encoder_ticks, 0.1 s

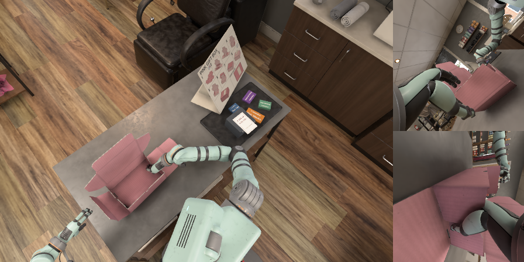R joints 35 46 -34 114 71 -61 -35, 501 -119 24, 61 1 -79, -1 100 1, 0, tips 13 36 104, 17 45 105, 1 44 105. L joints 27 57 -8 94 152 -77 -52, 485 240 139, 19 -65 -74, -12 73 -67, 61, tips 12 -3 105, 18 -76 105, 3 -76 106. Torso joints 237. Base. Camera 78 81 1252, 29 -36 -89, -73 -68 4
2441,2573,1664,3347,2859,1352,1649,0,13,36,104,17,45,105,1,44,105,2355,2693,1957,3113,3783,1174,1458,61,12,-3,105,18,-76,105,3,-76,106,237,0,0,2048

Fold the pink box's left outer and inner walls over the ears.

2429,2570,1665,3346,2843,1367,1632,1,17,69,84,16,23,93,4,34,99,2316,2553,2030,3034,3785,1088,1413,62,12,-2,105,18,-76,106,4,-77,106,237,0,0,2048
